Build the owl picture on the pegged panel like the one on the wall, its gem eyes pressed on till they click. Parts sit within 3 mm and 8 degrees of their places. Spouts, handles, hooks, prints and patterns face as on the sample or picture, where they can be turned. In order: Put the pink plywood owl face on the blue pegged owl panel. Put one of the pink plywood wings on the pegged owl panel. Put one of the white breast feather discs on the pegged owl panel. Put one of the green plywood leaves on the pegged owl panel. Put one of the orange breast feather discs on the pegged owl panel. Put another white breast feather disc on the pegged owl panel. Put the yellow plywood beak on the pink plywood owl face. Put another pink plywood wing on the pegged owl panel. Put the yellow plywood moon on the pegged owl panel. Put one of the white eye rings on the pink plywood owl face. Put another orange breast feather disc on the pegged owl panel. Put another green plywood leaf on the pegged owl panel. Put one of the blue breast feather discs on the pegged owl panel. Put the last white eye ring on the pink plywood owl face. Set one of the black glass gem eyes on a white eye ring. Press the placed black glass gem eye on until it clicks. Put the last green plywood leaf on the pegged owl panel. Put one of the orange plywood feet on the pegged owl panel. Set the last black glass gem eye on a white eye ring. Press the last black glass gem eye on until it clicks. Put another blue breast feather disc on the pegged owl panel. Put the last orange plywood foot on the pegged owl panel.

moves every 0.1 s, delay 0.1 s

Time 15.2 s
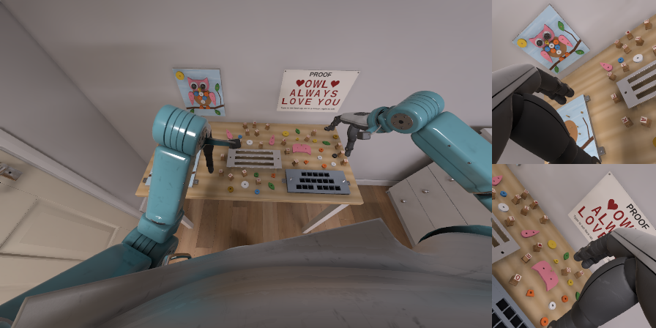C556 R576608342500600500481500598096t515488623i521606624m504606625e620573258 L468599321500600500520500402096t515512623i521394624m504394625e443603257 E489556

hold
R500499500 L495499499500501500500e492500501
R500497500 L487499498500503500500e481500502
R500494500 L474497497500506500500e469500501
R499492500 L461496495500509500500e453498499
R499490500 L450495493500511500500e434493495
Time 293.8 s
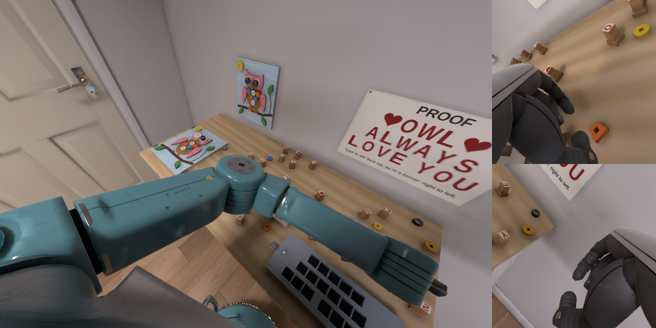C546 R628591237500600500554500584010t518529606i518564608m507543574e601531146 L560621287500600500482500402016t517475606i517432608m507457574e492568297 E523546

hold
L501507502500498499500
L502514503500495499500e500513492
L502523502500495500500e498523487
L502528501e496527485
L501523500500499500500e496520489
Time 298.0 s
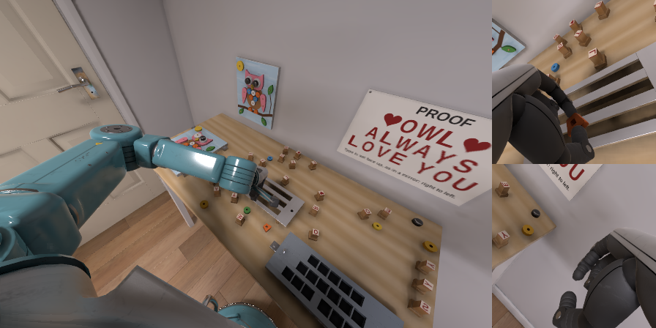C546 R629591237500600500554500584010t518529606i518564608m507543574e601531146 L503616327500600500460500408006t518469607i519439609m507456563e421563319 E523546

L446500537500507500500
L446500536500507500500e452480475
L447500536500508500500e458481474
L447500536500508500500e466484475
L447500536500508500500e474487478
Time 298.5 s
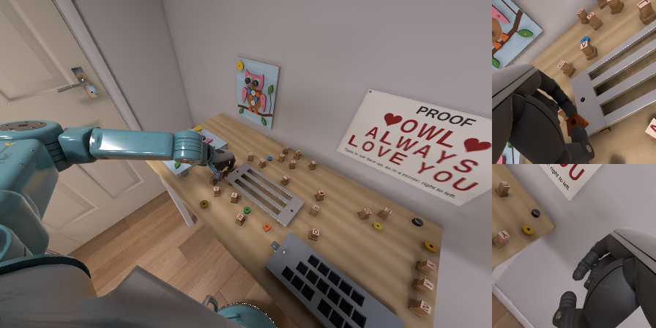C546 R628591237500600500554500584010t518529606i518564608m507543574e600531146 L475616346500600500447500415006t518469607i519439609m507456563e392553306 E523546

L447500536500508500500
L447501536500508500500
L447500536500508500500
L448500536501508500500
L448501536501508500500
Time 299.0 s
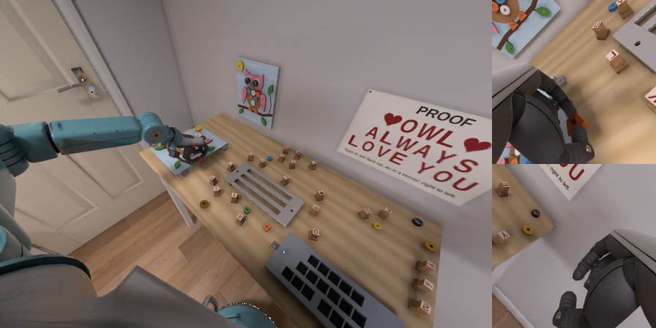C546 R628591237500600500554500584010t518529606i518564608m507543574e601531146 L446616365500600499436500423007t518469607i519439609m507456563e382548297 E523546

L449503535500508501500
L453506532500507501500
L466514523501505500500
L480522513501503500500
L491520506500502501500
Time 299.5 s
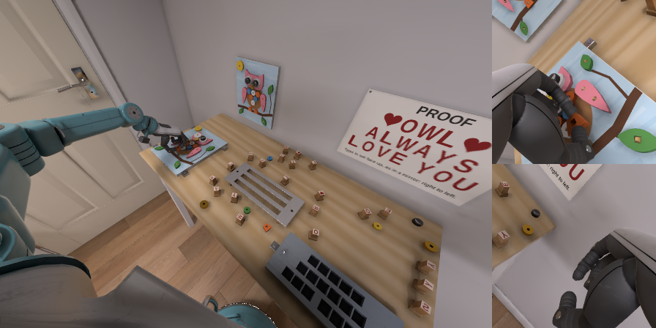C546 R628591237500600500554500584010t518529606i518564608m507543574e601531146 L422619382501600500427501432007t518469607i519439609m507456563e386552301 E523546

L497512502
L500505500
hold
hold
L500502500
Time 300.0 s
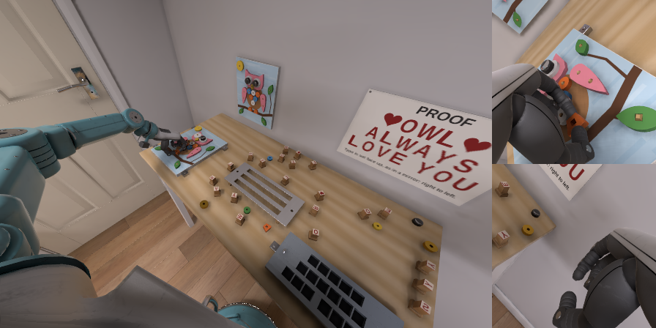C546 R628591237500600500554500584010t518529606i518564608m507543574e601531146 L420625383500600500426500433007t518469607i519439609m507456563e389555303 E523546

L500503499
L500503499
L500503499
L500503500
L500504500
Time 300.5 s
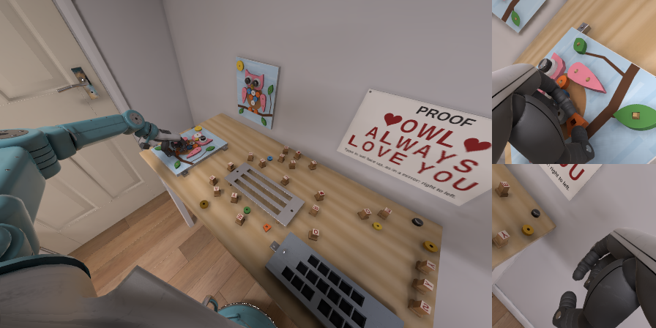C546 R628591237500600500554500584010t518529606i518564608m507543574e601531146 L420626383500600500426500433007t518469607i519439609m507456563e389555303 E523546

L500506500
L500507500e502500502
L500505500
hold
hold
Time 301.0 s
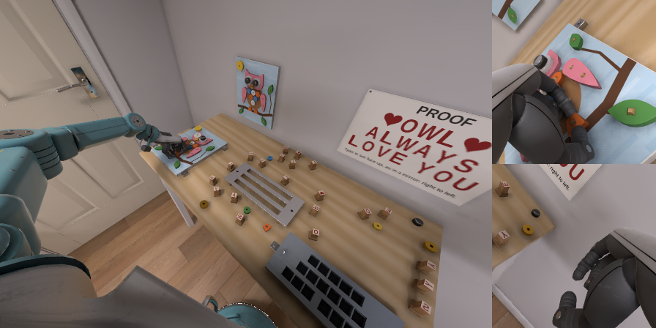C546 R628591236500600500554500584010t518529606i518564608m507543574e600531146 L420629383500600500426500433006t518469606i519439609m507456563e389556303 E523546

R501500508500497499500t500497500i500503500 L500500500t500497498i500506497
R502500517499493499500t499495501i499505500 L500499500t500499499i500502499
R503500530498488498500t499495500 L500498501t500501500i500499500
R504500541498484497500 L500496500t500502500
R504501552499480496500 L500490500t500503501i500498500
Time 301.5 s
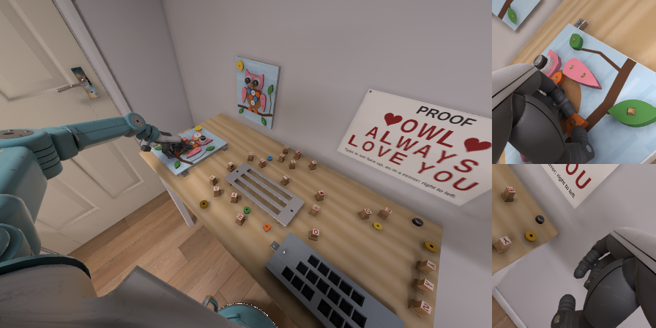C546 R629591243502600499546500589016t517525607i517569608m507543574e606532151 L420628383500600500426500433007t518469606i518438609m507456563e390556303 E523546

R505501558499478496500 L500482499500499500500t500503500i500498500
R506501560499477495500 L499469496500498500500t500503500i500497500
R506502559500477495500 L499459490500497500500t500501499i500497499m500501504
R505508558500477495500 L496452479500493500500m500501507
R505515557501477495500e512518556 L495451468500490500500t499499500i499499499m500502507
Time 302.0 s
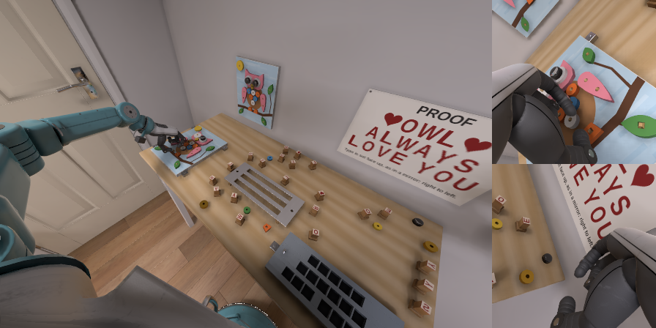C546 R633592276510599499504501600018t517524606i517569608m507543574e624544184 L419613380500600500428500430013t518473606i518434608m507456565e381547296 E523546

R505524554501478495500e507516555 L494456459500487499500i499500500m500500506
R505531550502481495500e502518551 L493463452499484499500m500499505
R504541541501484496500 L492472446499482499500
R504546531501488497500 L492478443499482500500
R503543518501492498500 L492487441499482500500e485493445
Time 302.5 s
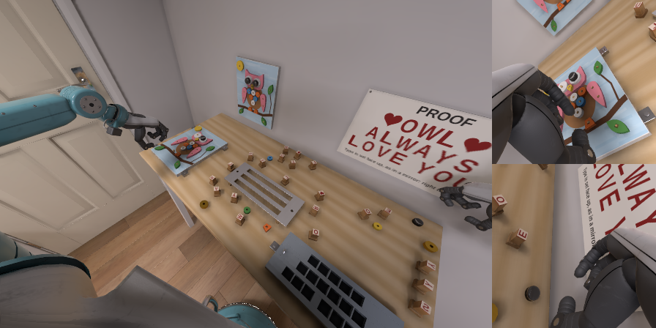C546 R635605300516599504471501596018t517524606i517569608m507543574e625552206 L416595359500600501447501415012t517472607i517434608m507456573e369541275 E523546

R502535508501496498500 L493493444499482499500e490493446
R501523502 L494497453499484499500e495493455
R500513500 L495500463499488500500e498495464
R500505500 L497501477499493500500
L498501488499496499500
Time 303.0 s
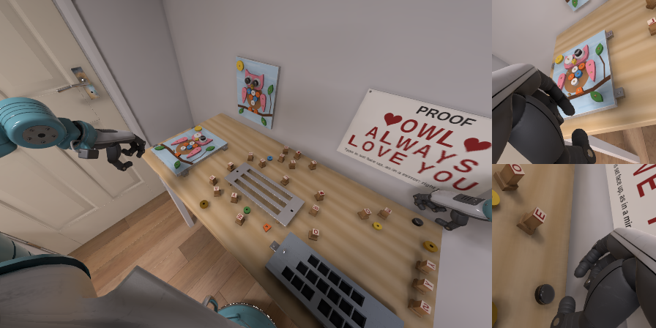C546 R636621306518598507464500593018t517524606i517569608m507543574e623559213 L412590333500600501474501403012t517472607i517434608m507456574e364537249 E523546

L500501495
hold
L500500500
R500500500
R500501500
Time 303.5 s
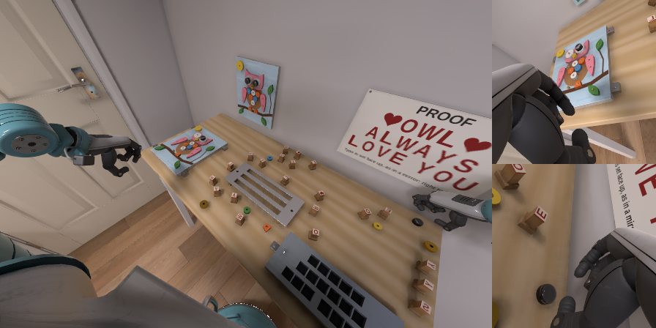C546 R636621306518598507464500593018t517524606i517569608m507543574e623559213 L412591329500600500478500402012t517472607i517434608m507456574e364536246 E523546

R500508500
R500516500
R500523500
R500526500
R500521500
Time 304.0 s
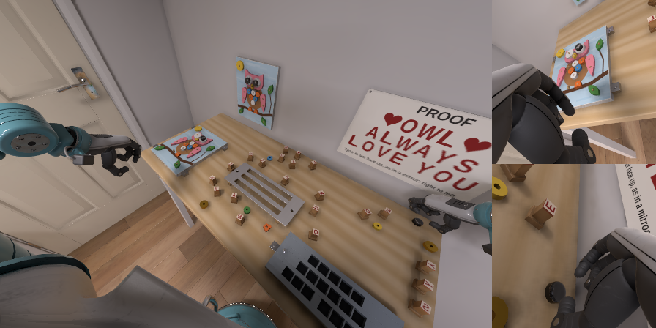C546 R636627306518598507464500593018t517524606i517569608m507543574e623562214 L412591329500600500478500403012t517472607i517434608m507456574e364536246 E523546

R500512500
hold
R500501500
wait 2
Rt501505500i501495500
hold
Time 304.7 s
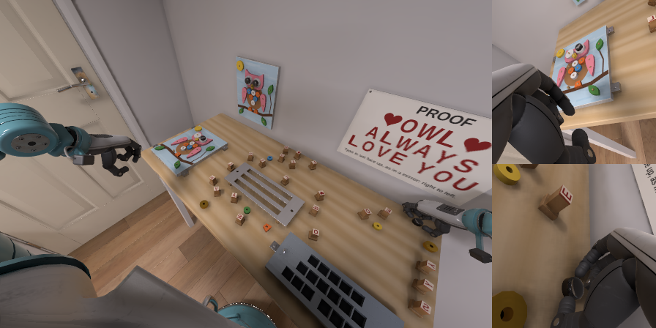C546 R636633306518598507464500593017t517524606i517569607m507543574e622564215 L412591329500600500478500403012t517472607i517434608m507456574e364536246 E523546

hold
Rt499500500i499500500
Rt500499499i500498499
Rt500502499i501496499m500500497
Rt501504498i501495498
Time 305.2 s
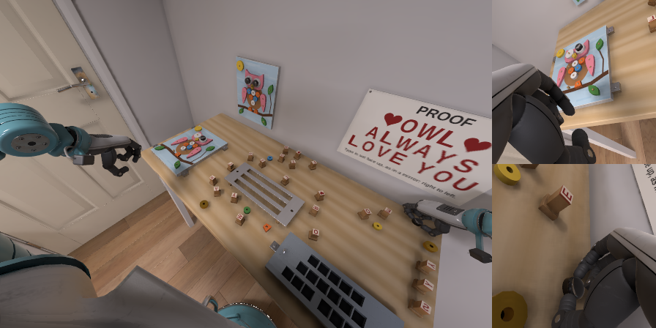C546 R636633306518598507464500593013t517527606i518565607m507543574e622564215 L412591329500600500478500403012t517472607i517434608m507456574e364536246 E523546

Rm500500497
Rt500506498i500495498m500500497
Rm500500497
Rm500500497
Rt500505498i501494498m500500497
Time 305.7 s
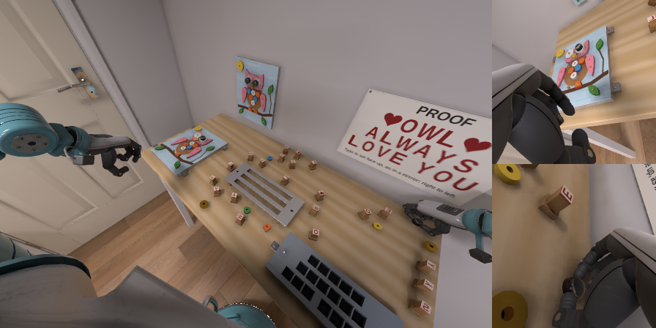C546 R636633306518598507464500593011t517528606i518565607m507543569e622564215 L412591329500600500478500403012t517472607i517434608m507456574e364536246 E523546

hold
R500497500m500500497
R500491500
R500480499
R498469498m500501498
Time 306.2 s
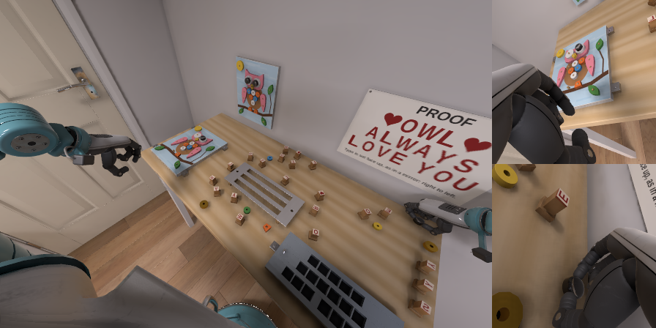C546 R636631306518598507464500593011t517529606i518565607m507543565e622564215 L412591329500600500478500403012t517472607i517434608m507456574e364536246 E523546

R495466495e506482489
R493471492
R492481491
R494490494500500501500
R496496497
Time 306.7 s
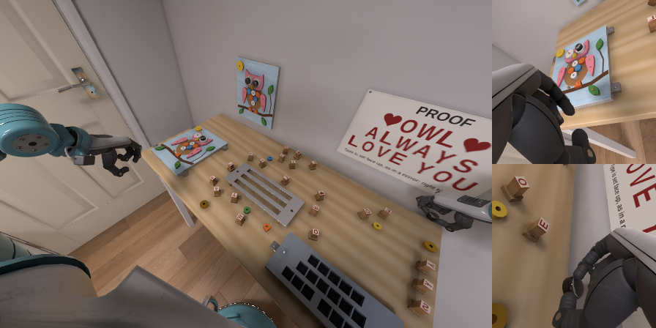C546 R633617302518598507464500593011t517529606i518565607m507544563e624557209 L412591330500600500478500403012t517472607i517434608m507456574e364536246 E523546

hold
hold
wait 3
R501501499
hold
hold
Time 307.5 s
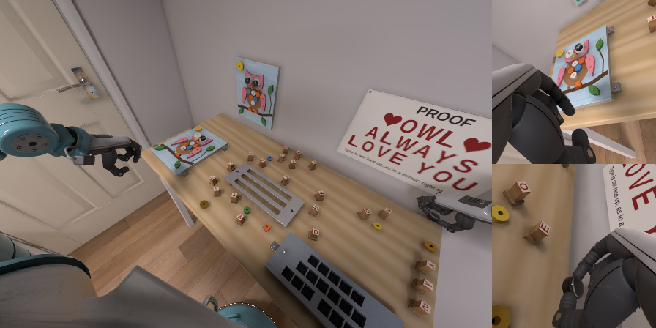C546 R632617302518598507464500593011t517529606i518565607m507544563e625556208 L412591329500600500478500403012t517472607i517434608m507456574e364536246 E523546

hold
B500502500
B501508500
B502517500
B502526500
L498501501500500500500 B503534500
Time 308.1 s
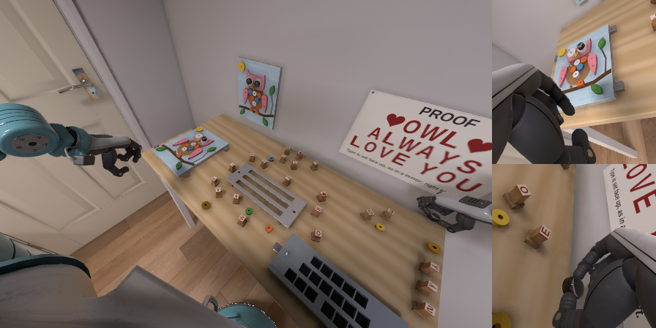C546 R632617302517598507464500593011t517529606i518565607m507544563e624556208 L411591330500600500478500403012t517472607i517434608m507456574e364536247 E523546

B504541500
R499500501 B505548500
B505554501
L499501500 B505559501
B506563501
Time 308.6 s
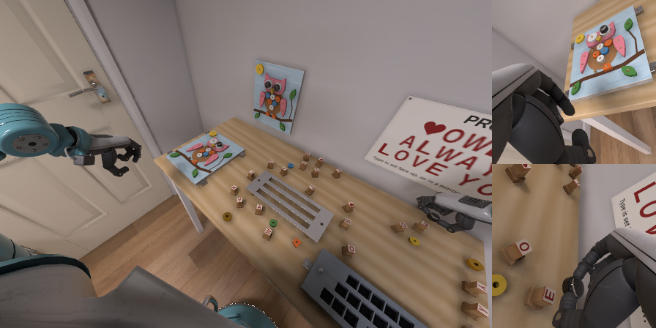C546 R632617302517598507464500593011t517529606i518565607m507544563e624556208 L411591329500600500478500403012t517472607i517434608m507456574e364536246 E523546

B506566500
B506568500
B506568500
B507567501
B506565501
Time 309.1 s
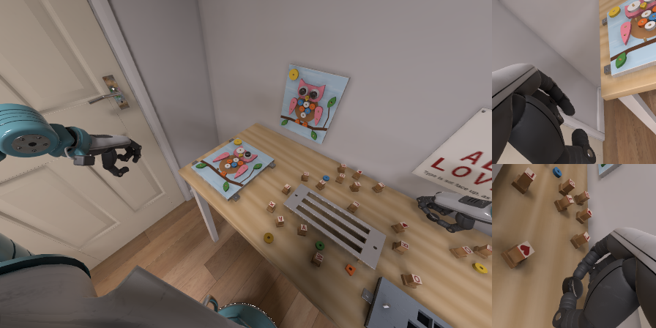C546 R632617302518598507464500593011t517529606i518564607m507544563e625556208 L412591329500600500478500403012t517472607i517434608m507456574e364536246 E523546

B506563501
B506559500
B505554500
B504548500
B504541500
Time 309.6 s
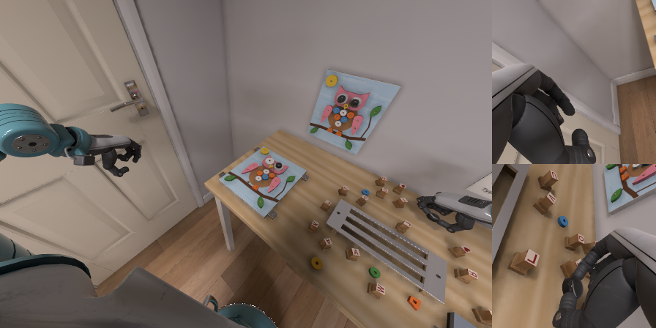C546 R632617302518598507464500593011t517529606i518564607m507544563e625556207 L412591329500600500478500403012t517472607i517434608m507456574e364536246 E523546

B503534500
B502526501
B502517501
B501508500
hold
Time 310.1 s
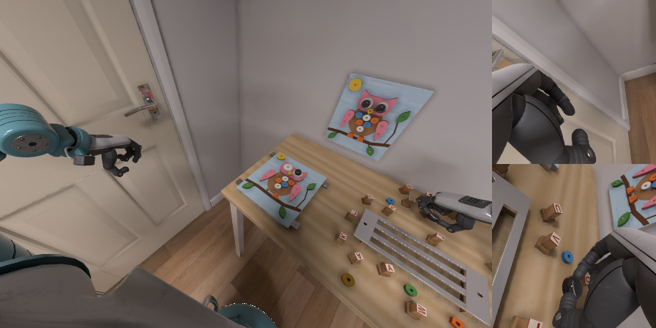C546 R633617302518598507464500593011t517529606i518564607m507544563e625556208 L412591329500600500478500403012t517472607i517434608m507456574e365536246 E523546

hold
hold
hold
hold
hold
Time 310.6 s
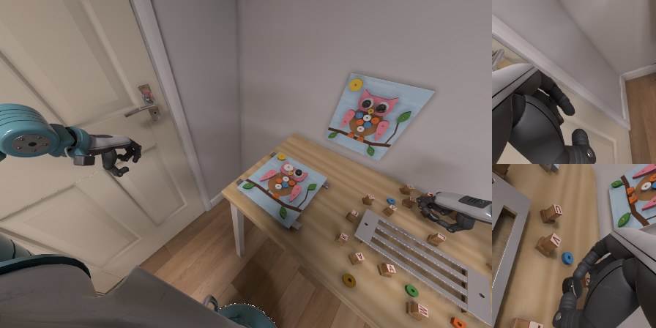C546 R632617302518598507464500593011t517529606i518564607m507544563e625556208 L412591329500600500478500403012t517472607i517434608m507456574e364536246 E523546

R494499504
R485499509
R474499517500501500500
R464500523
R455500528500501500500
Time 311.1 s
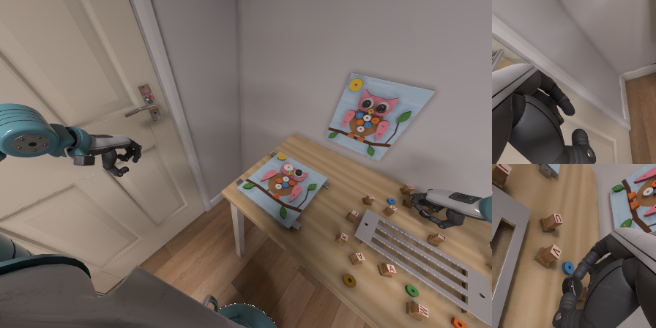C546 R625617307518598507465500594011t517529606i518564607m507544563e624558213 L412591329500600500478500403012t517472607i517434608m507456574e364536246 E523546

R450500531500501500500
R448500533500501500500
R447500533500502500500e486506539
R447500533e483505540
R448499533501501500500e479506541
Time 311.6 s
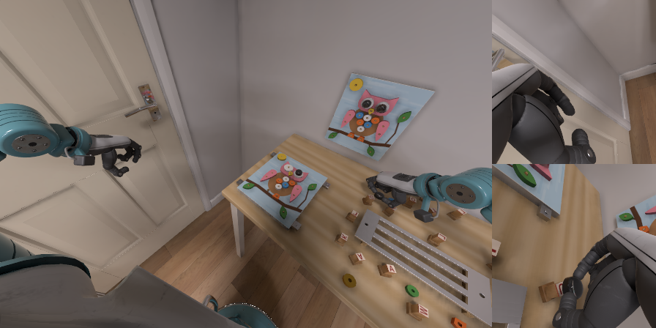C546 R601617322518598506467500594011t517529606i518564607m507544563e619561228 L412591329500600500478500403012t517472607i517434608m507456574e364536246 E523546

R448499533501501500500e474507541
R448499533501502500500e470506541
R448500533e467504541
R448501533500501500500
R447500533500501500500
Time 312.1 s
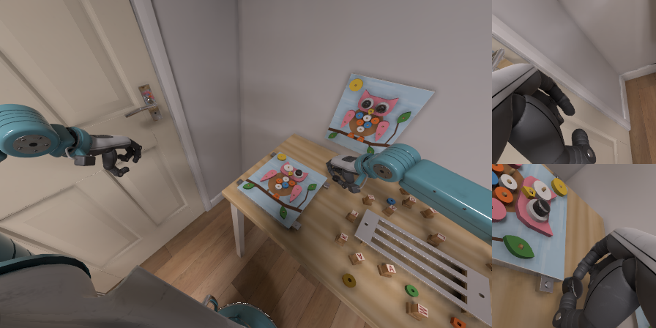C546 R573617340518598506469500595011t517529606i518564607m507544563e605564249 L412591329500600500478500403012t517472607i517434608m507456574e364536246 E523546

R448499533
R449499532501501500500
R453501529501502500500
R464506523
R476512515
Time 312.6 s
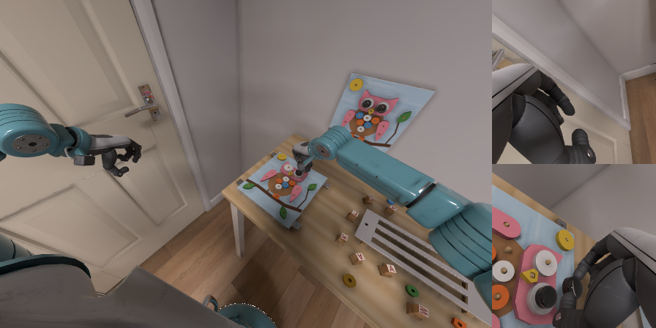C546 R546617356518598505472500596011t517529606i518564607m507544563e580564268 L412591329500600500478500402012t517472607i517434608m507456574e364536246 E523546

R488513507
R497510503
R501505501
hold
hold
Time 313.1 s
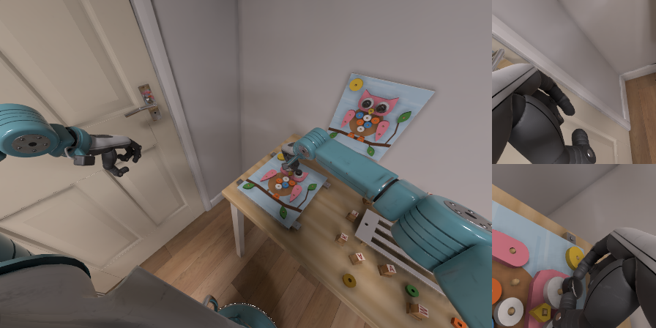C546 R540622361518598506472500596011t517529606i518564607m507544563e570566271 L412591329500600500478500403012t517472607i517434608m507456574e364536246 E523546

R500502499
R500503498
R500504498
R500503499
R500503500
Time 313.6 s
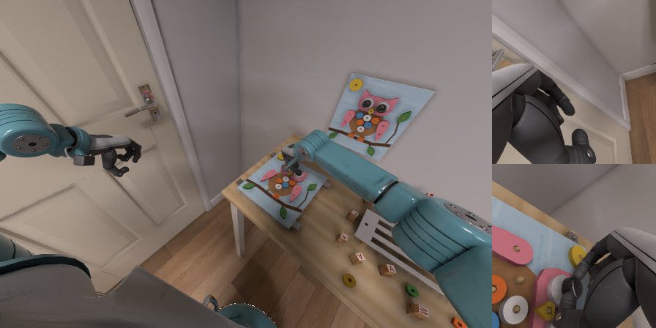C546 R540623360518598506472500596011t517529606i518564607m507544563e571566270 L412591329500600500478500403012t517472607i517434608m507456574e364536246 E523546

R500503500
R500503500
R501503500
hold
R501501500
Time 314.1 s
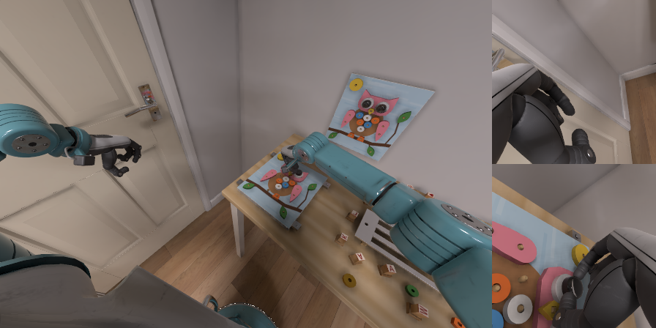C546 R540624360518598506472499596011t517529606i518564607m507544563e570567270 L412591329500600500478500403012t517472607i517434608m507456574e364536246 E523546

hold
hold
Rt500502499i500497499
R501500501t500499500i500499500
R501498501i500501500
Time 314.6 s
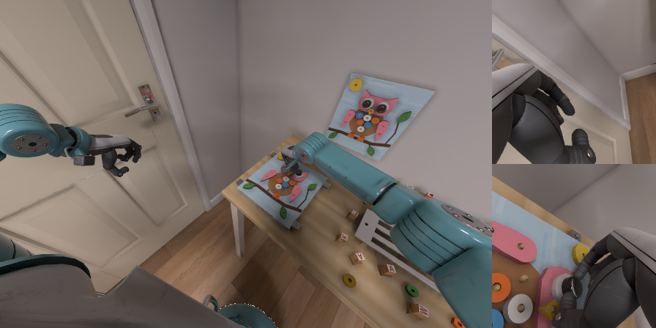C546 R540624360518598506472500596011t518528607i518564607m507544563e570567270 L412591329500600500478500403012t517472607i517434608m507456574e364536246 E523546

R501496500t500498500i500502500e502494503
R500491500t499498500i499503500
R499487500t499497500
R499490500i500503500m500499505
Rt500499500m500499507
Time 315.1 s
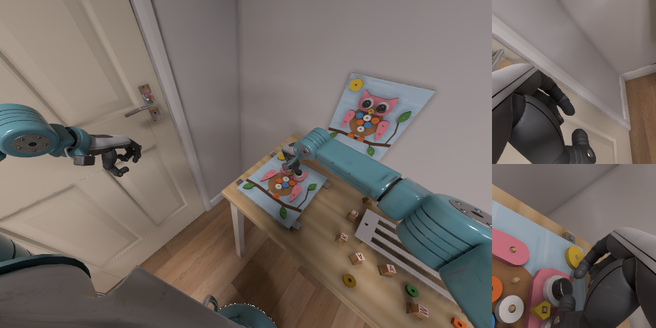C546 R540620360518598506472499596016t517525607i517567608m507544563e572565270 L412591329500600500478500403012t517472607i517434608m507456574e364536246 E523546

R500500500499500500500i500501500m500500508
Rm500500506
Rm500500504
Rt500503500i500498500m499500503
R500500500500500501500t501505500i501495500
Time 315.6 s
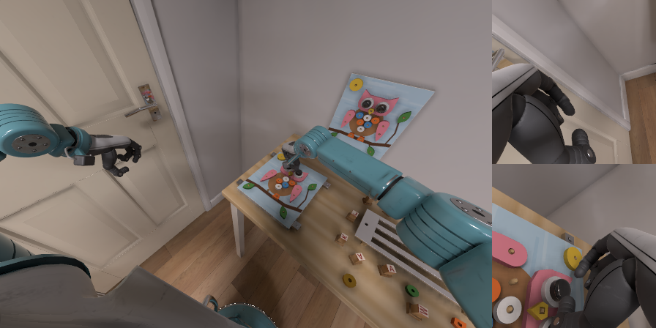C546 R540620360518598505472500596017t517525607i517569607m507543573e572564271 L412591329500600500478500403012t517472607i517434608m507456574e364536246 E523546

R500500500500500502500
R500500500499500505500i500495500
R501500500498500507500i500495500
R501500500497500508500t500502499i500495500
R501501501497500508500t500502500i501495500
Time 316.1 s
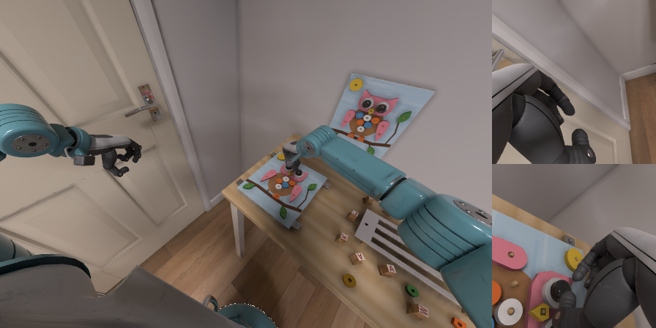C546 R540620360509600502472500596008t518530607i518561608m506543574e572565270 L412591329500600500478500403012t517472607i517434608m507456574e364536246 E523546

R500500501498500507500t500503500i501495500
R500500500499500506500t500503500i501495500
R501501500t500504500i500495500
R501503500t500504500i500495500
R500504500i500495500
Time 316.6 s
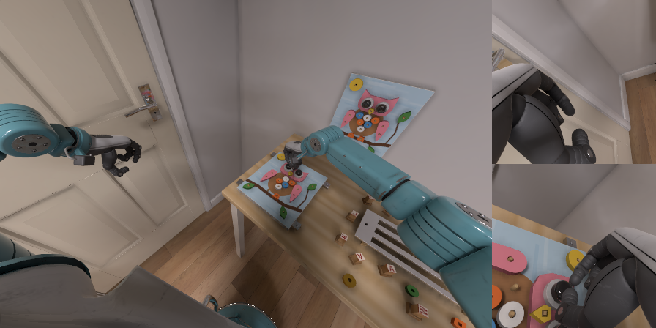C546 R540621360500600500472500596000t518535607i519555608m506543574e572566270 L412591329500600500478500403012t517472607i517434608m507456574e364536246 E523546

R500504500t500503500
R500505500t500503500
R500506500t500503500
R500508499t500504500
R500510499499500500500t500504500
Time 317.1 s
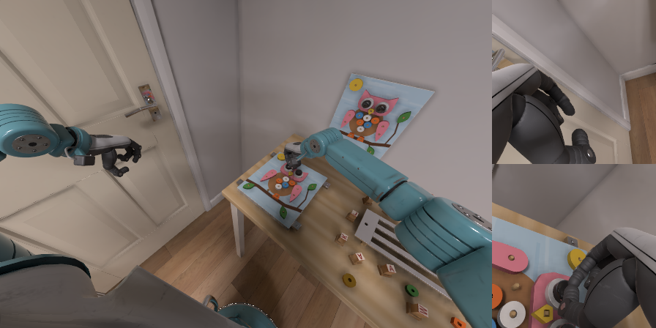C546 R540622361500600501472499596000t518539606i519551607m506543574e572566270 L412591330500600500478500403012t517472607i517434608m507456574e364536246 E523546

R500512499
R501514499t500503501
hold
hold
R501508499t500497501i499506501
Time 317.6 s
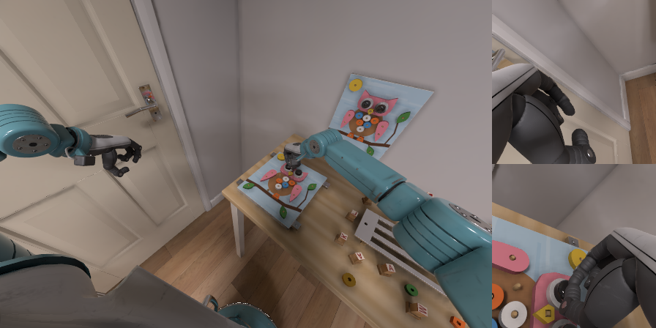C546 R539622361500600501472499596000t517540605i519551607m506543574e571567271 L412591330500600500478500403012t517472607i517434608m507456574e364536247 E523546

R501502499t500490502i498513501
R501499500t500482502i497521500
R501496500t500479501i498520500
R500495499t500486500i499508500
R500496500t500497499i500500501
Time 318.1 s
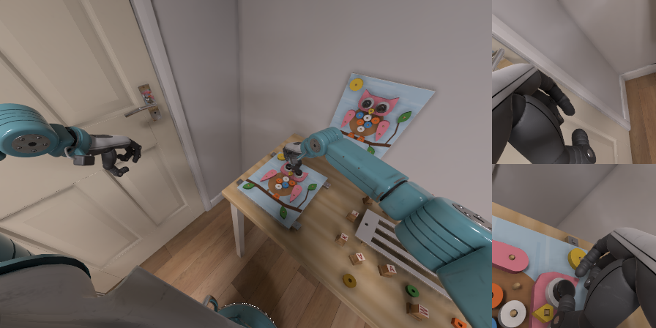C546 R540621360500600500472500596021t517523607i517572607m506543574e572566270 L412591329500600500478500403012t517472607i517434608m507456574e364536246 E523546

R500498500t499503500
Rt500504500i500498500
R499502499
R498505499
R498509499i500499500
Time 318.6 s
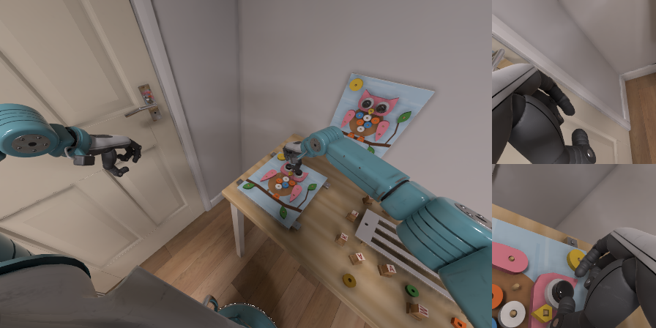C546 R539621360500600500472500596018t517524606i517570608m506543574e572566270 L412591329500600500478500403012t517472607i517434608m507456574e364536246 E523546

R499510500
R500509500
R500506500
hold
R500501500
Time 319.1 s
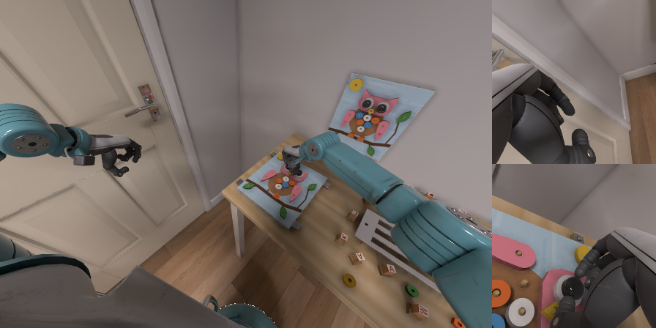C546 R539625360500600500472500596018t517524606i517570608m506543574e571568270 L412591329500600500478500403012t517472607i517434608m507456574e364536246 E523546

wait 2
Rt500504500i500495500
hold
Rt500504500i500495500
Rt500503500i500495500
Rt500499500i500498499
Rt500501499i501497498m500500498
Rt500503498i501495497m501500497
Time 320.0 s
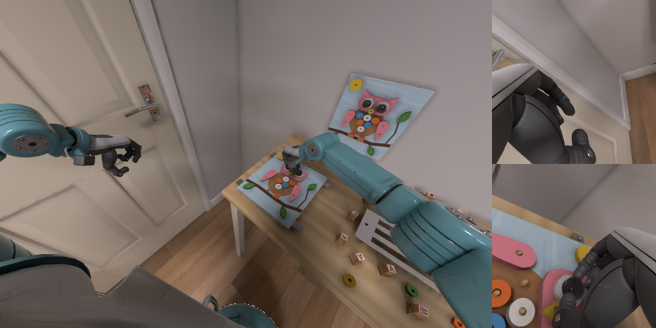C546 R539625360500600500472500596012t517527606i517565608m506543574e571568270 L412591329500600500478500403012t517472607i517434608m507456574e364536246 E523546

Rt500505498i501494497
Rt501506498i501493497m500500497
Rm500500497
Ri501493497m500500497
Rt500506498m500500497
Ri501492497m500500497
